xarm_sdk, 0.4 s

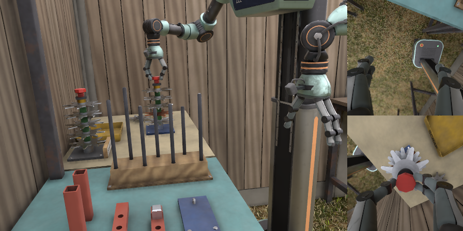R 372 -402 273, -1 0 -100, 71 -70 -1, 34, tips 0 -26 145, 12 24 146, -12 26 147. L 202 363 188, 0 0 -100, 0 -100 0, 126, tips 0 75 145, 12 -74 147, -12 -74 147. Base. Camera 755 866 422, -33 -91 -25, -93 36 -5
right.set_servo_cartesian([371.8, -401.8, 273.0, -179.7, 0.2, 45.4])
right.set_gripper_position(231)
right.move_thumb(0.0, -26.0, 145.3)
right.move_index(11.5, 24.4, 146.2)
right.move_middle(-11.5, 26.4, 146.6)
left.set_servo_cartesian([202.1, 362.6, 188.0, 179.8, 0.0, 0.1])
left.set_gripper_position(850)
left.move_thumb(0.0, 75.1, 145.4)
left.move_index(11.5, -74.1, 146.5)
left.move_middle(-11.5, -74.1, 146.5)
base.move(0.0, 0.0, 0.0)

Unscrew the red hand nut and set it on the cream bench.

right.set_servo_cartesian([373.6, -402.7, 273.6, -179.9, -0.1, 95.2])
right.set_gripper_position(130)
right.move_thumb(0.0, 0.0, 135.3)
right.move_index(11.5, 6.2, 141.1)
right.move_middle(-11.5, 5.9, 140.5)
left.set_servo_cartesian([202.4, 362.4, 188.0, 179.8, 0.1, 0.1])
base.move(0.0, -0.1, 0.0)
